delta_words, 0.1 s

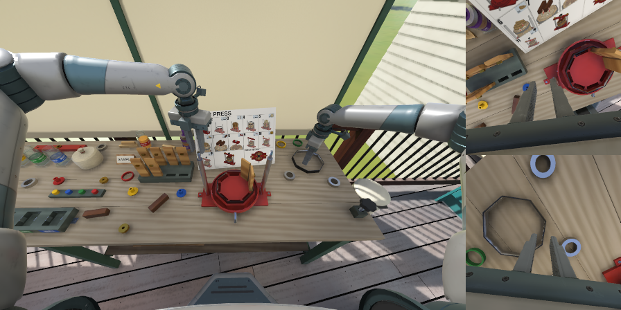R 370 582 520, 0 100 0, -65 0 -76, 28. L -139 425 440, 0 100 0, 96 0 -26, 29. Base. Head -1 46. Camera 664, 0 72 69, 100 0 0

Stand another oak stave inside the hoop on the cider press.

R right 0 tipaway 0 L left 80 down 17 away 7 cw 26 open 3
